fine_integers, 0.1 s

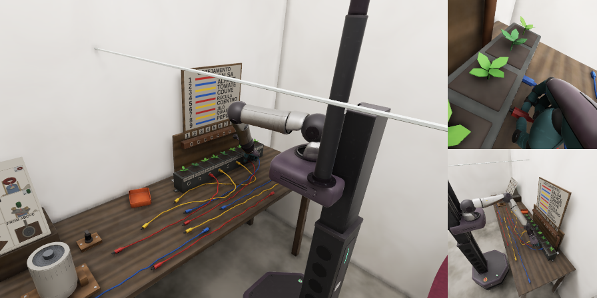R 604 -264 34, 27 0 -96, 1 -100 0, 1, tips 18 36 106, 18 58 108, 7 45 63, -10 42 56, -22 42 51. Base. Camera -372 907 834, 65 -63 -43, -69 -72 3
60418,-26418,3369,-31115,-200,-4224,97,1799,3562,10575,1831,5822,10777,680,4497,6274,-1011,4231,5599,-2183,4181,5109,0,0,0

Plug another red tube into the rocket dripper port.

60848,-26374,3411,-31114,-233,-4261,0,2108,5751,9158,2330,3651,9251,681,4451,6299,-1063,4190,5644,-2144,4180,5107,4,-3,3
